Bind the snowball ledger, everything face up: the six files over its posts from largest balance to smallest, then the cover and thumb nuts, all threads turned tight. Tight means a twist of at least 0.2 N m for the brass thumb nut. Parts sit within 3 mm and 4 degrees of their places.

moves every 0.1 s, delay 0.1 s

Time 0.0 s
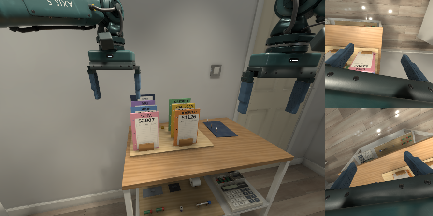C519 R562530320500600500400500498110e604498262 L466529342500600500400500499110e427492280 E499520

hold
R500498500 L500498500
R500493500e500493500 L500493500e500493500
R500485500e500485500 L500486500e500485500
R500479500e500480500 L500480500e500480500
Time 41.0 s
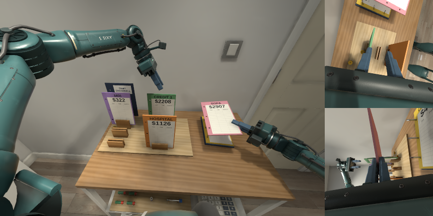C537 R581603357429502570513598511004e619578245 L498570374547588492496493400033e423521321 E517537

R518535521492505500500 L496509509
R511533517496503502500
R505527511499502503500
R502519507500501503500
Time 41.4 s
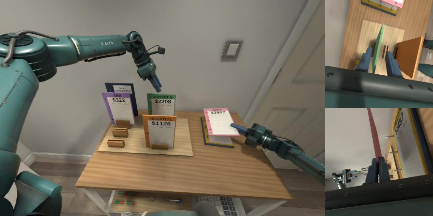C537 R588618365433508574512599500004e610581257 L496574378546589496494499400033e423523321 E517537

R501509503
R500502501500500500500
hold
hold
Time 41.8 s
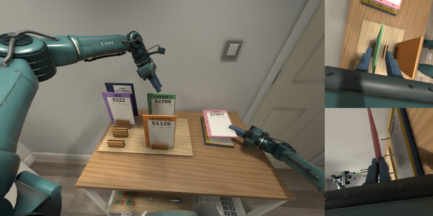C537 R588622367433507574511599500004e604584262 L496574378546589496494499400033e423523321 E517537

hold
R500502500 L500506500
R501504500 L500513500
R500504500 L500521500e500505502
R500504500 L500524500
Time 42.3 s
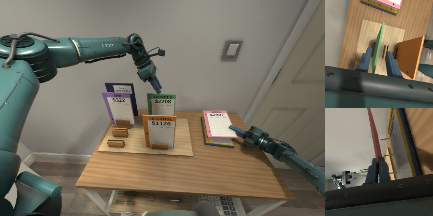C537 R588623367433507574511599500004e603585263 L496576378546589496494499400033e423524322 E517537

R500504500 L501521500
R500505500 L500516500
R499506500500500499500 L500508500
R499506500500500497500
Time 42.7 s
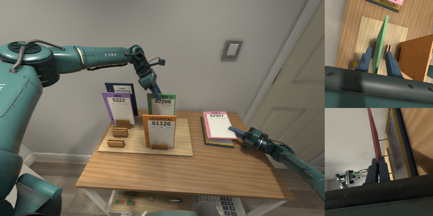C537 R588625367433507574511599500004e601585264 L497586377546589496494499400033e423527323 E517537

R500505500499500495500
R499504500499500494500
R499503499499500493500
R499503499500500494500
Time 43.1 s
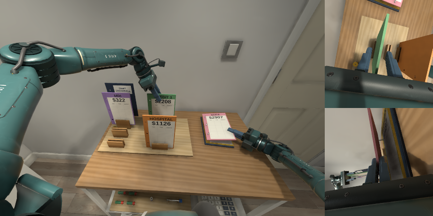C537 R588628367434513574518598499004e602585264 L497586378546589496494499400033e423527323 E517537

R500501499500500497500
R500501500500500499500
hold
R500499500
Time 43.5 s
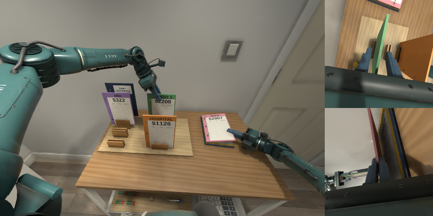C537 R587629367435517574524597498004e604584262 L497586378546589496494499400033e423527323 E517537

R500499500
hold
hold
R500500500500500500529 L500500500500500500468
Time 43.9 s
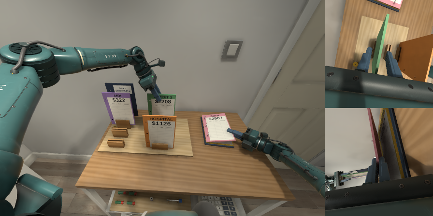C537 R587629367435517574524597498004e604584262 L497586378546589496494499400033e423527323 E517537

hold
hold
hold
hold
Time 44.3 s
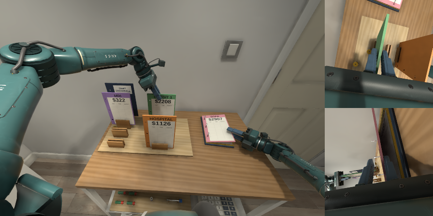C537 R587629367435518574524597498029e604584262 L497586378546589496494499400008e423527323 E517537

hold
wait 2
R502499498 L500496500
R506499493 L500487500
R512500487 L500475500
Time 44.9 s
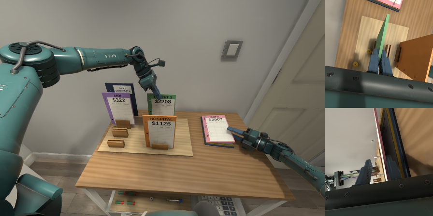C537 R588628366435517574524597498033e604584262 L497586378546589496494499400005e423527322 E517537

R517500481 L500464500
R514492476502498501500 L500456500
R505478472506496502500 L500452499
R492467471509495502500e526489465 L500451499e509479495
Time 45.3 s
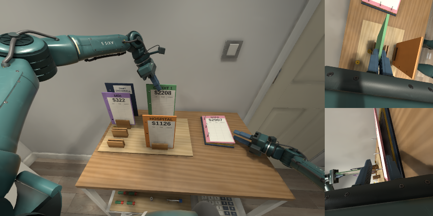C537 R594627359434516573523597499033e611583254 L496571378546589496494499400005e424522321 E517537

R479462471512493503500e521490468 L500450500e512478495
R472460471515491504500 L501450498499499500500
R471460471516490504500 L503451493497499500500
R470459471515490503500 L508456484494498499500
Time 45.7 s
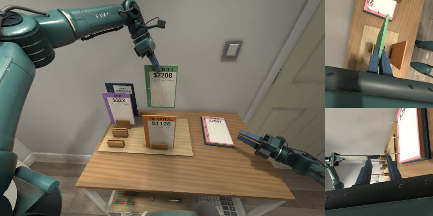C537 R586611346427501568519596519033e620580240 L497549378545589496494498400005e429513319 E517537

R470459471515491503500 L514466473490496497500
R471459470515491504500 L517478466486495497500
R471460470515490504500 L517491463484495497500
R472460470516490504500 L519499461484495496500
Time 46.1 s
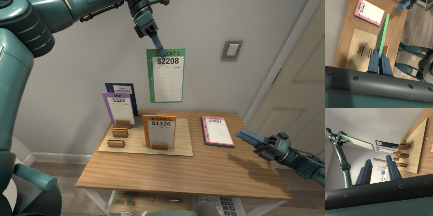C537 R573593332419483556510590542033e624578230 L502534367548586485499483401005e432508317 E517537

R472460471516491504500 L519502461484494496500e486500496
R472460470515491504500e503496494 L519503461484494496500
R472460469515491503500e503494496 L519503462484495496500
R475465473513492503500 L519503462484495496500
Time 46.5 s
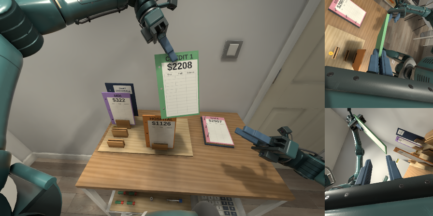C537 R561575319413467538498577563033e625577226 L510534349555578469506460409005e426508316 E517537

R481474480510493503500 L519503462484495497500
R489484487507496502500 L517502466486495497500
R496493495 L513502475489496497500
L507501485493498498500
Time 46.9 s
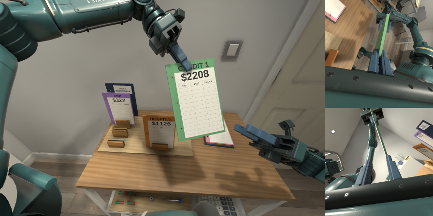C537 R552563309412459524489566574033e625576225 L519535333561566457511439421005e422510316 E517537

L503500494
L501500499
hold
hold
